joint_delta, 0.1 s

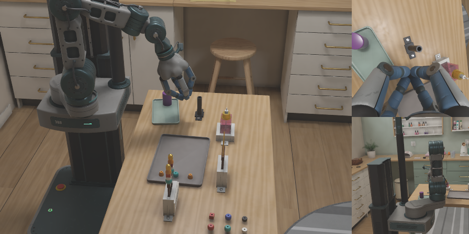R joints -34 -68 -9 128 1 40 73, 131 441 911, -6 35 -93, 89 45 11, 8, tips 0 -14 157, 13 0 157, 0 13 157, -13 0 157. Torso joints 486. Base. Camera 1625 595 1791, -83 -10 -54, -11 99 -2

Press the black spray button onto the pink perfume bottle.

R498549544423497506457492t500510495i482500490m500482490r518500490 B500500500
